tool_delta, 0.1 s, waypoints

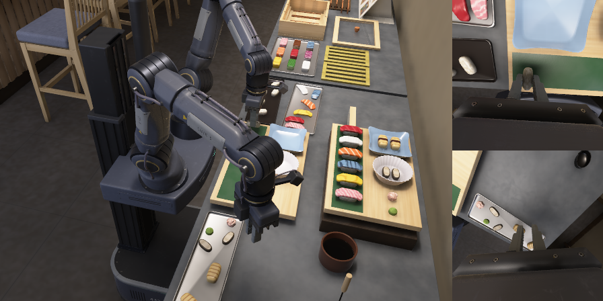R 76 722 563, 1 100 0, 43 -1 -90, 16. L 113 823 1123, 0 100 1, -27 1 -96, 20. Base. Camera 1753, 1 65 76, 100 -2 0

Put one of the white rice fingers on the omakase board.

R500500500500500499500 L501504510499500498499 B500500500
